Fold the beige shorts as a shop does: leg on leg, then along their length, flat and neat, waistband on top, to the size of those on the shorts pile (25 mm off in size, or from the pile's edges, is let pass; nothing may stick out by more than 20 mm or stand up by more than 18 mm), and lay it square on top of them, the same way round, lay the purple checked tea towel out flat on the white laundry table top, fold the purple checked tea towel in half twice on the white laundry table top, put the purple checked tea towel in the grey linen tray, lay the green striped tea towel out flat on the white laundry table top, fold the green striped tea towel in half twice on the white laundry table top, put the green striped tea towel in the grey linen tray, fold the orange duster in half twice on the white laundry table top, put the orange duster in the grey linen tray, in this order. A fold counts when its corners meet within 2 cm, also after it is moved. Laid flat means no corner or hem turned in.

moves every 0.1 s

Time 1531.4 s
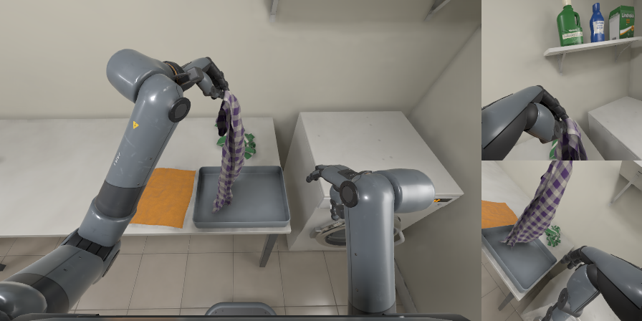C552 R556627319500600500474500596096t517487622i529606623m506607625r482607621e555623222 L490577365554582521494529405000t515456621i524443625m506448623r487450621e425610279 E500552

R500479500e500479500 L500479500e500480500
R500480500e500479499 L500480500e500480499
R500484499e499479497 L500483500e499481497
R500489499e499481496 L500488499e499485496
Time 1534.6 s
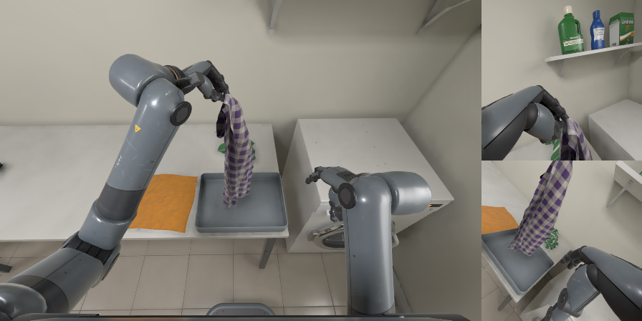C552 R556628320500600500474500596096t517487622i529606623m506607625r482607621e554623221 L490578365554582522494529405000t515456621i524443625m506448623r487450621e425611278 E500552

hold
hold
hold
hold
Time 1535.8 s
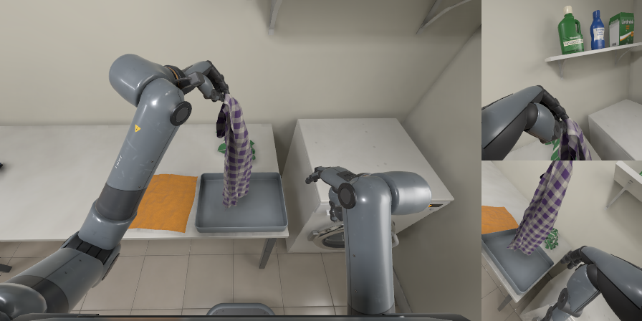C552 R556628320500600500474500596096t517487622i529606623m506607625r482607621e554623221 L490578365554582522494529405000t515456621i524443625m506448623r487450621e425611278 E500552

hold
hold
hold
hold
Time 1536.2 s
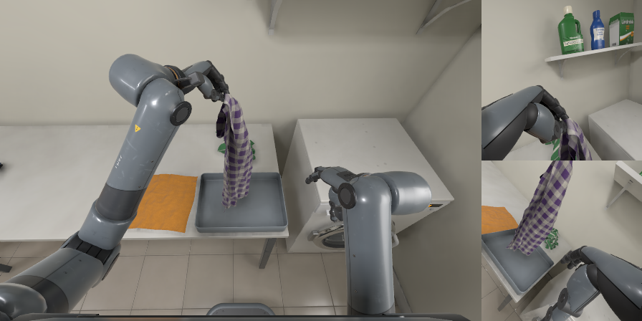C552 R556628320500600500474500596096t517487622i529606623m506607625r482607621e554623221 L490578365554582522494529405000t515456621i524443625m506448623r487450621e425611278 E500552

hold
hold
hold
hold
hold
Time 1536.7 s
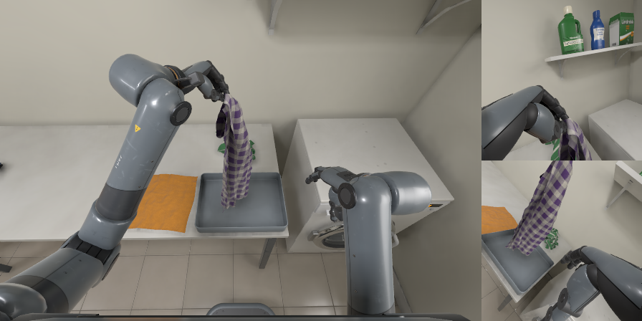C552 R556628320500600500474500596096t517487622i529606623m506607625r482607621e554623221 L490578365554582522494529405000t515456621i524443625m506448623r487450621e425610278 E500552

R500501502500501502500t499501500m500499500r500499500e503500501 L500497501500499500500
R501502505501502505500t499502501i500499501m500498500r500498500e507501501 L500493501500497500500
R501503509501502508500r500498500e510500502 L502490502500494500500
R502504511501503510500t500502501i500497501m500497500r500497500e512500503 L503487503500492500500
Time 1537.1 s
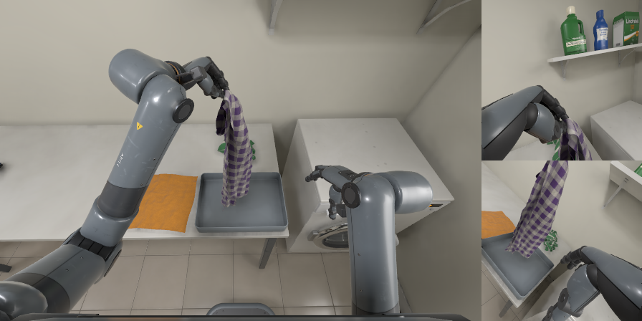C552 R556629321495600501475498597096t517488622i529606623m506606624r482606621e557623222 L490576365553582523497529404000t515456621i524443625m506448623r487450621e427609280 E500552

R502504512501504510500m500498500e513499502 L503486503500492500500
R502504511501504510500t500502501m500497500r500498500e514499501 L502487503500492500500
R501504511501504511500i500499500e514499500 L501487503500492500500
R501504511502504511500t500502501i500498501m500497500r500498500e514499499 L501486503501492500500
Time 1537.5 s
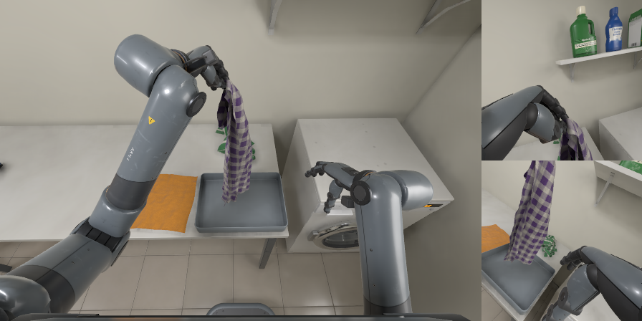C552 R556631327477597503482493598096t517490623i529603624m506603624r482603621e563623222 L491570367549582530510529405000t515456621i524443625m506448623r487450621e430607284 E500552

R501504510502504510500t500505501i500497501m500499500e514498498 L502486503501492500500
R502505510501504511500t500502500i500497500m500498500r500498500e513497498 L502487503500492500500
R502505510501504511500t500502500i500497500m500498500r500498500e513497498 L502486503500492500500
R502505510501504510500t500505501i500496500m500496500r500497500e512497498 L502487503500492500500
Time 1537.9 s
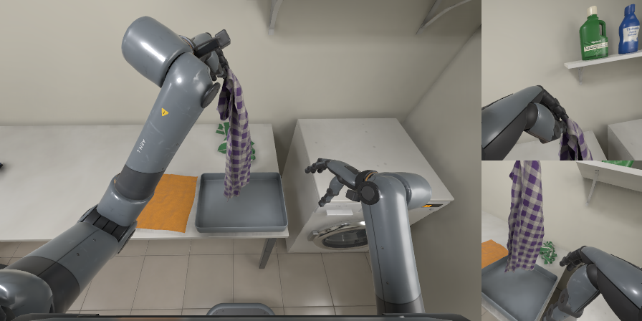C552 R556633332462592506490489599089t517494624i528599625m506601624r483601621e569622222 L491564369545581536522530407000t515456621i524443625m506448623r487450621e433604290 E500552

R501505509501504510500t500502500i500501500m500499500e505499499 L502487503500492500500
R501505509502504511500t500506501i500498500m500499500r500497500e503499499 L501487504500491500500
R501505509502504511500t500500499m500499500e502500499 L501487504500492500500
R501505509501504510500t500501500i500498500m500498500r500497500e503499500 L501488503500492500500
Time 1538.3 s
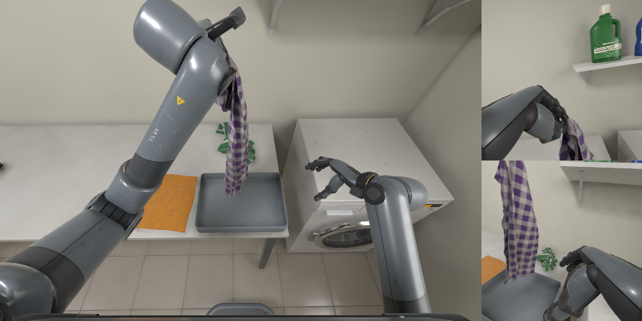C552 R556635336449586510497486599083t517498624i528597625m506599624r483598621e572621222 L492559371541581541532529410000t515456621i524443625m506448623r487450621e437599295 E500552

R501505508501504510500t500499499m500498500e500500501 L501488503500492500500
R502506508501504510500t500503500i500499500r500497500e497501500 L501488503500492500500
R501506507501504510500t500508501i500496500m500497500e501500499 L501488503500492500500
R500506507501504511500t500502500i500497500m500496500r500498500e507498498 L501488503500492500500
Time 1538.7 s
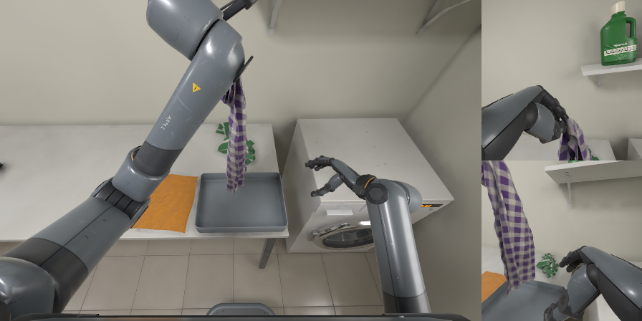C552 R556637340437577515505485599080t517499624i528596625m506597624r483595621e572621222 L492554372536581546543529414000t515456621i524443625m506448623r487450621e441594299 E500552

R501506507501504511500t500503500i500499500m500498500e503499499 L501488503501492500500e505486510
R501506506501504510500t500498499i500499499m500498500r500498500e496501500 L501488504501491500500e502484511
R499506506501504510500t500501500i500499500e493502501 L500488504500491500500
R498506507502504510500t500506500i500496500m500497500r500498500e498501500 L500488503500491500500
